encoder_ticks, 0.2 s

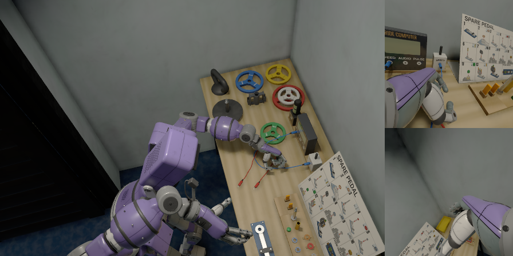R joints 36 145 39 116 119 -62 126, 383 -128 1465, 58 53 -62, 63 -77 -7, 96, tips 15 -12 123, 21 106 124, 4 106 125, -13 107 122. L joints 5 51 9 104 71 -40 36, 462 336 901, 24 -66 -71, -92 -40 6, 14, tips 17 -27 107, 17 -67 107, 6 -43 74, -10 -40 66. Torso joints 478. Base. Camera 484 -520 2575, -23 51 -83, 96 24 -13
2453,3701,2495,3370,3400,1339,3479,96,15,-12,123,21,106,124,4,106,125,-13,107,122,2106,2625,2146,3229,2855,1588,2462,14,17,-27,107,17,-67,107,6,-43,74,-10,-40,66,478,0,0,2048

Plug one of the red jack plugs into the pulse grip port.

2453,3701,2494,3370,3400,1339,3479,96,15,-12,123,21,106,124,4,106,125,-13,107,122,2125,2645,2131,3170,3045,1555,2257,14,17,-27,107,17,-67,107,6,-43,74,-10,-40,65,478,0,0,2048
